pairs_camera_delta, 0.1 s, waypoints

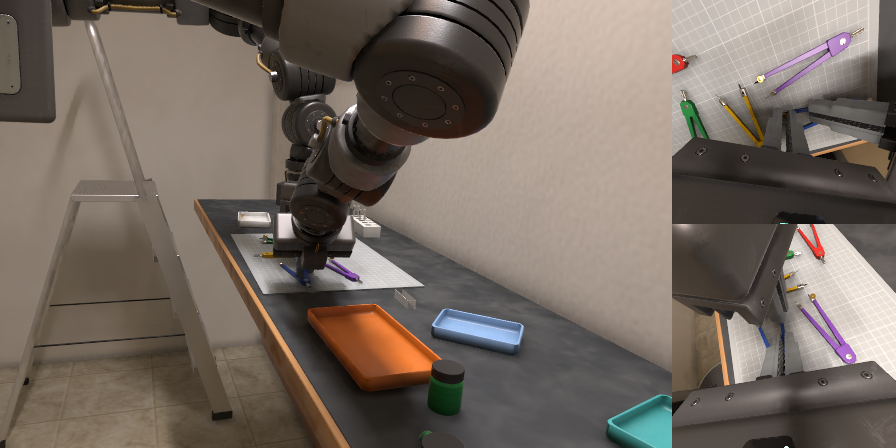R -48 64 828, -16 49 86, 98 2 17, 5. L -55 47 873, -6 98 21, -25 19 -95, 8. Base. Camera 257, 6 -98 -21

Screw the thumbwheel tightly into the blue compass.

R: position x=-1 y=+0 z=+0 rotation rx=+0.1 ry=+0.6 rz=+0.1 grip=-4 | L: position x=+1 y=+1 z=-1 rotation rx=+0.0 ry=+0.0 rz=-0.1 grip=+3 | base forward=+0 left=+0 turn_left=+0.0
